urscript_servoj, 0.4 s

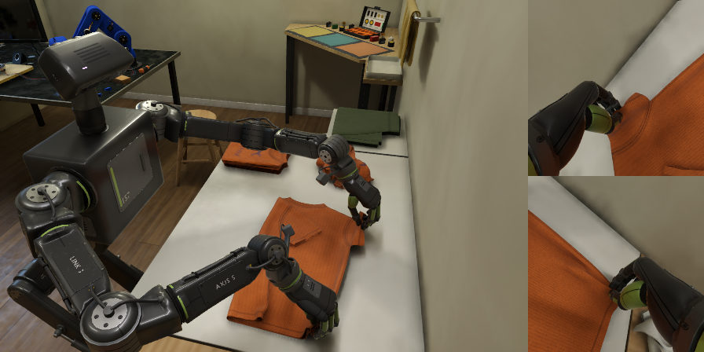R joints 78 36 -81 89 49 -70 57, 608 -162 39, 1 -1 -100, 100 -1 1, 1, tips 16 42 123, 21 56 126, 4 58 126, -12 52 122, -28 54 109. L joints 73 25 -59 64 56 -68 15, 678 157 67, 0 1 -100, -95 30 0, 0, tips 16 -45 121, 21 -58 125, 4 -56 124, -12 -52 121, -28 -54 109. Torso joints 322. Base. Camera 649 -694 776, -23 80 -56, 96 27 -2
servoj([1.3684, 0.6366, -1.4154, 1.5564, 0.8588, -1.2209, 1.0029]) # right
rq_move(253) # right
set_thumb([0.016, 0.042, 0.123]) # right
set_index([0.021, 0.056, 0.126]) # right
set_middle([0.004, 0.058, 0.126]) # right
set_ring([-0.012, 0.052, 0.122]) # right
set_little([-0.028, 0.054, 0.109]) # right
servoj([1.2796, 0.4324, -1.0311, 1.1096, 0.9722, -1.1799, 0.2614]) # left
rq_move(255) # left
set_thumb([0.016, -0.045, 0.121]) # left
set_index([0.021, -0.058, 0.125]) # left
set_middle([0.004, -0.056, 0.124]) # left
set_ring([-0.012, -0.052, 0.121]) # left
set_little([-0.028, -0.054, 0.109]) # left
set_torso([0.322])
set_base([0.000, 0.000, 0.0000])

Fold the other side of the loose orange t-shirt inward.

servoj([1.3728, 0.6388, -1.4131, 1.5639, 0.8647, -1.2318, 1.0028]) # right
rq_move(255) # right
set_thumb([0.017, 0.058, 0.117]) # right
set_index([0.020, 0.045, 0.121]) # right
set_middle([0.004, 0.051, 0.123]) # right
set_little([-0.027, 0.053, 0.109]) # right
servoj([1.2789, 0.4639, -1.0244, 1.1888, 0.9548, -1.2285, 0.3473]) # left
set_thumb([0.017, -0.055, 0.117]) # left
set_index([0.021, -0.048, 0.122]) # left
set_middle([0.004, -0.052, 0.123]) # left
set_ring([-0.012, -0.053, 0.121]) # left
set_base([0.000, 0.000, -0.0001])
